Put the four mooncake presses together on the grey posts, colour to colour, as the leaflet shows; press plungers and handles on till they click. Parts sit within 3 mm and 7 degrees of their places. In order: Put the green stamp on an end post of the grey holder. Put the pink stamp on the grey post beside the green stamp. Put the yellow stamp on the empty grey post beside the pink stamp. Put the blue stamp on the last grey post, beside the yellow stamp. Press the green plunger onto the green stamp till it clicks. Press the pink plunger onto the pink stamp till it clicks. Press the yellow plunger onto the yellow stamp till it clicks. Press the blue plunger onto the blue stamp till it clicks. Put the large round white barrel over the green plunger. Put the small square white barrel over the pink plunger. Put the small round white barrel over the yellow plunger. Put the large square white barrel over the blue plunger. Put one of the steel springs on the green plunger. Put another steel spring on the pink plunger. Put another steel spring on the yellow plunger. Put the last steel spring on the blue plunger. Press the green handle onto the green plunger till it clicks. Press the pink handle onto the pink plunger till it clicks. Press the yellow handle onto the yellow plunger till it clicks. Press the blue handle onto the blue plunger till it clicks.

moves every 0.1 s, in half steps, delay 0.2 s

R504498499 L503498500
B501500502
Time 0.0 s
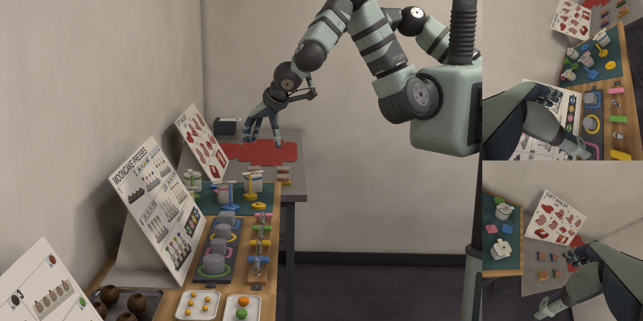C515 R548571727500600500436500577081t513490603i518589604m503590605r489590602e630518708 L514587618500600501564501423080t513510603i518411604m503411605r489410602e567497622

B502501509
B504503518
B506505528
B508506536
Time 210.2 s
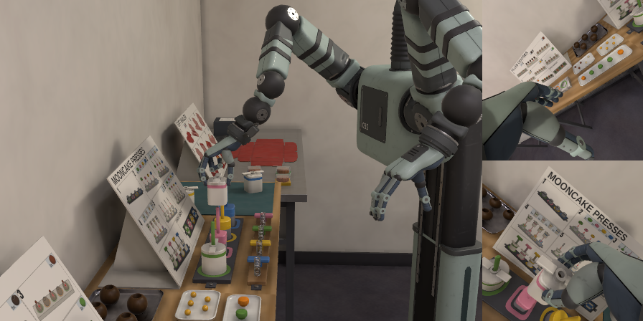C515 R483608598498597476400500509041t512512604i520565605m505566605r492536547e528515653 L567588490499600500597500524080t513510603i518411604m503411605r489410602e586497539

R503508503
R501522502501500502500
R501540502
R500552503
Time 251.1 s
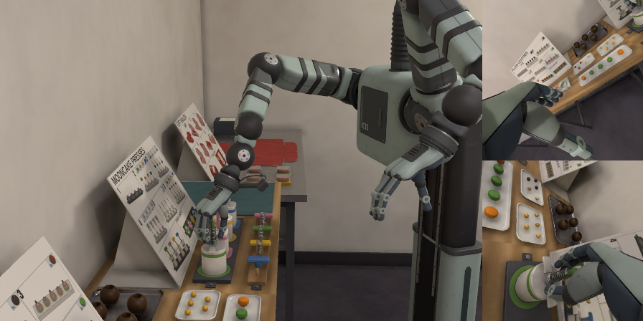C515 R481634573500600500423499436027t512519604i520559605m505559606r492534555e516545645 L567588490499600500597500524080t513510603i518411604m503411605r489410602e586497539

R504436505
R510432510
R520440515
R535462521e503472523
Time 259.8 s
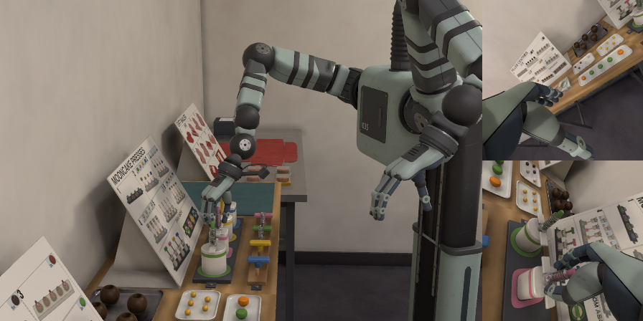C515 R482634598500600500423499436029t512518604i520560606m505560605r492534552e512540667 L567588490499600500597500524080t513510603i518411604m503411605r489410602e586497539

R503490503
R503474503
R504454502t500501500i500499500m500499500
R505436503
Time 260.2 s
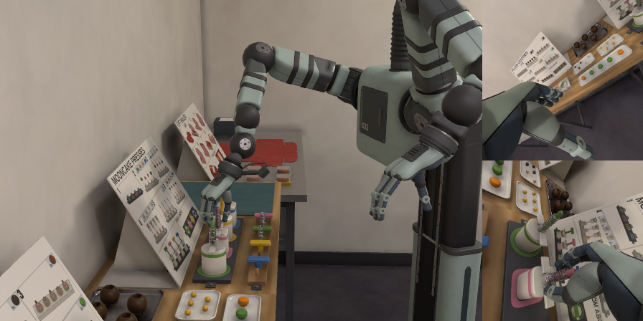C515 R482632598500600500423499436030t512518604i520561606m505560605r492534555e513539667 L567588490500600500597500524080t513510603i518411604m503411605r489410602e586497539

R512432508
R523442515
R536464522e512476527
R547488529
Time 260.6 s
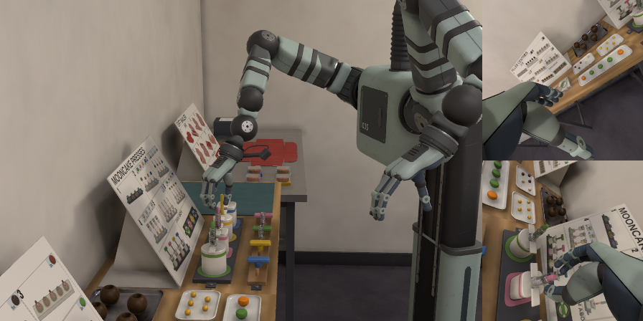C515 R485619599499600499423499436028t513519604i520560606m505559605r492534555e516530671 L567588490499600500597500524080t513510603i518411604m503411605r489410602e586497539

R558516536
R564542541
R567558541
R562564537
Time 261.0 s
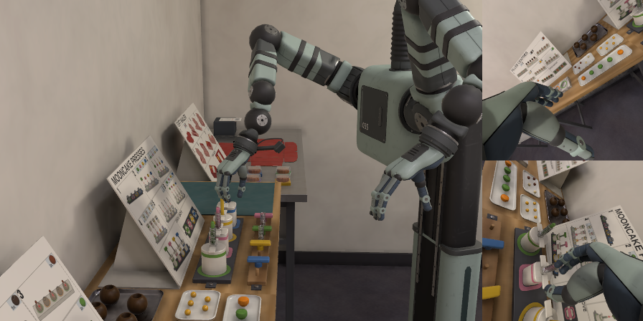C515 R496622606499600499423499436028t513519604i520560606m505559605r492534555e517529676 L567587490499600500597500524080t513510603i518411604m503411605r489410602e586497539

R555560533
R546550527
R536538522
R524526517
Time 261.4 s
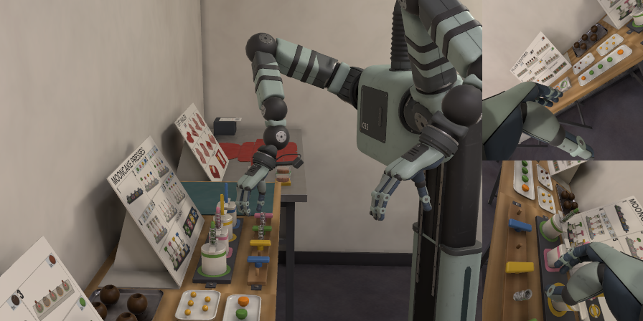C515 R507634612499600499423499436028t513519604i520560606m505559605r492534555e514536676 L567588490499600500597500524080t513510603i518411604m503411605r489410602e586497539

R516516510
R508506506
hold
hold
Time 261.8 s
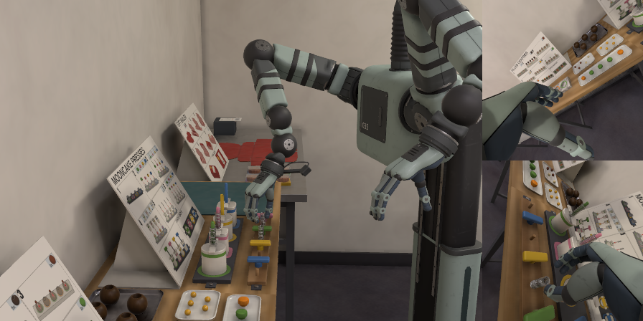C515 R510638614499600499423499436028t513519604i520560606m505559605r492534555e513539676 L567588490499600500597500524080t513510603i518411604m503411605r489410602e586497539

hold
R501516502e494520505
R501534502e488540502
R501548502
R501550502
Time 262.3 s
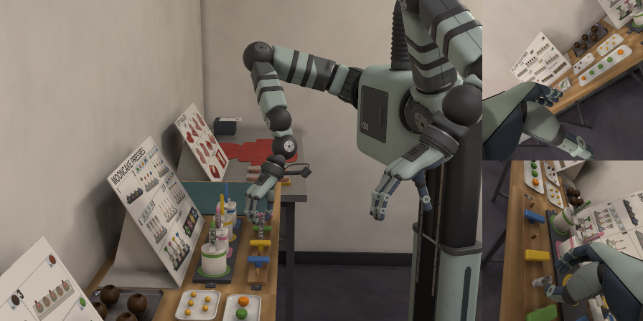C515 R510643614499600500423499436028t513519604i520560606m505559605r492534555e512543676 L567587490499600500597501524080t513510603i518411604m503411605r489410602e586497539

R501544502
R501530502
R501514502
R501504502
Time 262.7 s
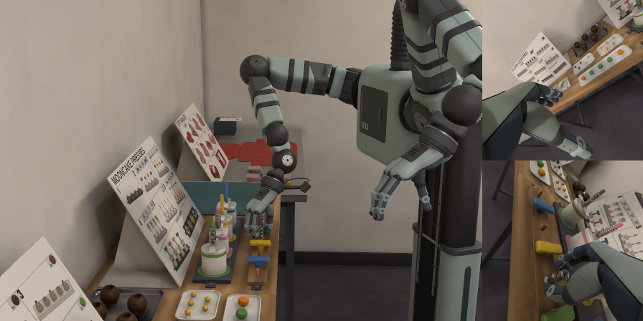C515 R510651614500600500423500436028t513519604i520560606m505559605r492534555e510551675 L567588490500600500597500524080t513510603i518411604m503411605r489410602e586497539

hold
Rt500502500i500497500m500498500
Rt500505500i500494500m500495500
Ri500494500m500495500
Rt500505500i499494500m500495500
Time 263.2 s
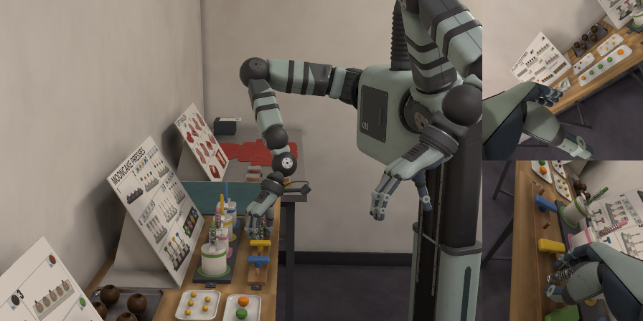C515 R510651614499600500423499436026t513520604i520558606m505558605r492534555e510551675 L567588490499600500597500524080t513510603i518411604m503411605r489410602e586497539

Rt500504500i499494500m500495500
Rt500504500i500494500m500495500
Rt500504500i500494500m500495500
Ri500493500m500494500
